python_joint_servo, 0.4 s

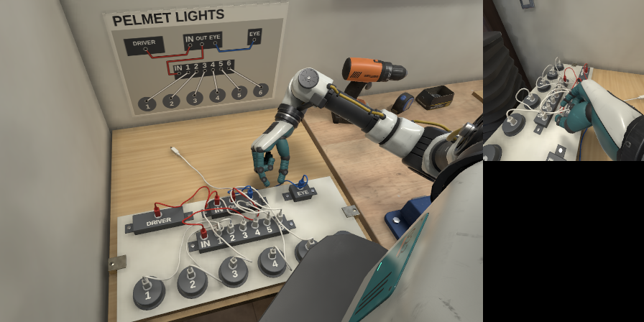R joints 3 47 106 104 -94 -23, 313 -250 119, -52 39 -76, 54 84 6, 10, tips 15 30 124, 15 65 126, 7 43 74, -10 40 66, -21 39 60. Torso joints 455. Base. Camera 112 157 677, 40 -54 -74, -78 -63 4
arm.servo_j([0.060, 0.827, 1.859, 1.818, -1.634, -0.398])
arm.gripper.move(0.010)
arm.move_thumb(0.015, 0.030, 0.124)
arm.move_index(0.015, 0.065, 0.126)
arm.move_middle(0.007, 0.043, 0.074)
arm.move_ring(-0.010, 0.040, 0.066)
arm.move_little(-0.021, 0.039, 0.060)
torso.move(0.455)
base.move(0.000, 0.000, 0.000)

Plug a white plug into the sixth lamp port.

arm.servo_j([0.230, 0.707, 1.794, 1.611, -1.707, -0.599])
arm.gripper.move(0.009)
arm.move_thumb(0.015, 0.029, 0.124)
arm.move_index(0.015, 0.064, 0.126)
arm.move_middle(0.006, 0.043, 0.074)
arm.move_ring(-0.010, 0.041, 0.066)
